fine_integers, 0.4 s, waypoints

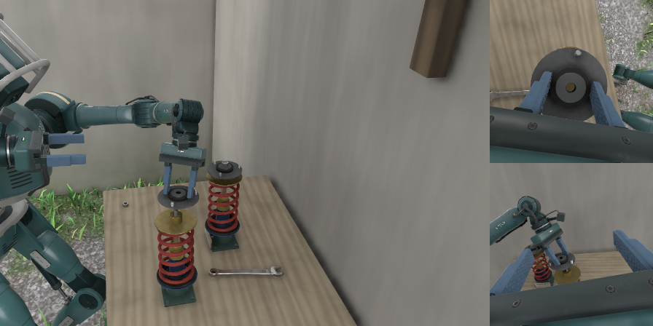R 406 -183 517, 84 54 -7, 55 -83 11, 110. L 562 -11 333, 2 -42 -91, -100 -6 1, 53. Base. Camera 946 -961 1005, -19 85 -49, 97 25 6
40578,-18340,51683,-19729,-6970,-18974,11000,56242,-1081,33297,20416,-19261,4407,5348,0,0,0

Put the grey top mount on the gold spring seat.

40555,-18264,51720,-19718,-6985,-18976,11000,56253,-2730,33297,20000,-19633,4310,4367,18,40,-7
